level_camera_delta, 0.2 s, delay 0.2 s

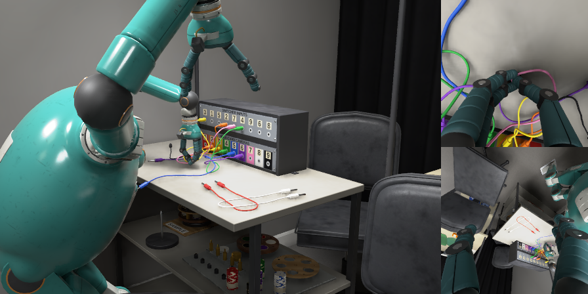R -3 98 959, 16 94 31, -96 7 27, 126, tips 0 -75 146, 12 74 147, -12 74 147. L -115 464 1734, 2 100 3, -86 0 50, 0, tips 0 5 145, 12 -3 147, -12 0 146. Base. Camera 490, 0 23 97, 100 0 0

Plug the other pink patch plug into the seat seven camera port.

R500500500 L484506467500501500500t500470479i500524486m500523485 B500500500
